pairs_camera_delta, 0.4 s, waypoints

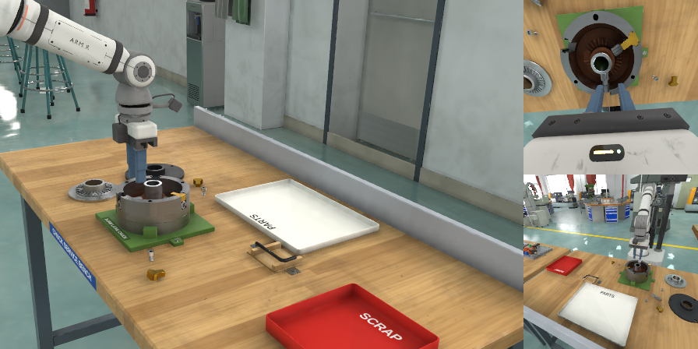R -264 -1 1256, -4 94 34, 57 30 -77, 27. Camera 580, 4 -94 -35

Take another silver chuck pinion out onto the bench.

position x=-7 y=+43 z=+31 rotation rx=+0.7 ry=+0.3 rz=-0.3
